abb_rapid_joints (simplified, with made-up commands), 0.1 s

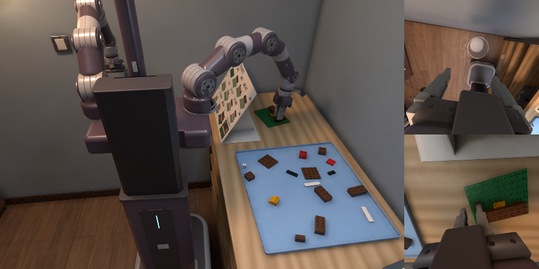R joints 59 61 16 67 3 42 -162, 308 -585 57, -3 11 -99, 98 19 -1, 23. L joints 5 33 14 96 0 37 -5, 477 226 196, 0 0 -100, 0 -100 0, 94. Torso joints 799. Base. Camera -872 -178 886, 79 -1 -62, -4 -100 -4
T_ROB_R: MoveAbsJ [58.9,61.3,16.1,66.5,2.7,42.2,-161.8], v10, fine, tool0;
T_ROB_R: g_MoveTo 23.5;
T_ROB_L: MoveAbsJ [5.3,33.4,14.1,95.8,0.0,36.7,-5.3], v10, fine, tool0;
T_ROB_L: g_MoveTo 94.0;
Set_torso [799.0];
Set_base [0.0,0.0,0.0];

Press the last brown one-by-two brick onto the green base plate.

T_ROB_R: MoveAbsJ [61.3,56.7,18.0,71.2,2.2,39.9,-154.6], v200, fine, tool0;
T_ROB_R: g_MoveTo 26.5;
